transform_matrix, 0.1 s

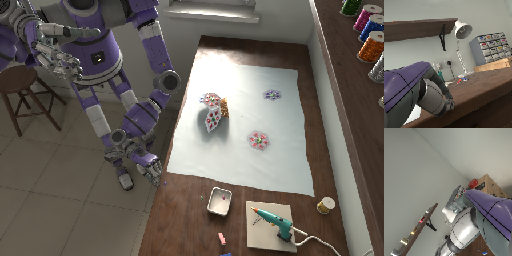R 474 -100 1309, 62 78 -10, 78 -62 2, 96, tips 15 -12 123, 21 106 124, 4 106 125, -13 107 122. L 540 -48 767, 75 0 -66, -60 -40 -69, 0, tips 16 -40 122, 17 -54 123, 7 -45 63, -10 -43 56. Camera 956 -173 1590, -52 36 -78, 57 82 -1
right matrix: 0.045 0.781 0.624 0.474 0.093 -0.625 0.775 -0.100 0.995 0.023 -0.101 1.309; gripper: 0.096; thumb: 0.015 -0.012 0.123; index: 0.021 0.106 0.124; middle: 0.004 0.106 0.125; ring: -0.013 0.107 0.122
left matrix: 0.263 -0.603 0.753 0.540 -0.917 -0.398 0.001 -0.048 0.299 -0.691 -0.658 0.767; gripper: 0.000; thumb: 0.016 -0.040 0.122; index: 0.017 -0.054 0.123; middle: 0.007 -0.045 0.063; ring: -0.010 -0.043 0.056

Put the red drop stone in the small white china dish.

right matrix: 0.045 0.780 0.624 0.474 0.093 -0.625 0.775 -0.100 0.995 0.023 -0.101 1.309
left matrix: 0.262 -0.603 0.753 0.544 -0.918 -0.398 0.001 -0.046 0.299 -0.692 -0.658 0.773; thumb: 0.016 -0.043 0.122; index: 0.017 -0.053 0.124; middle: 0.007 -0.045 0.062; ring: -0.010 -0.042 0.057
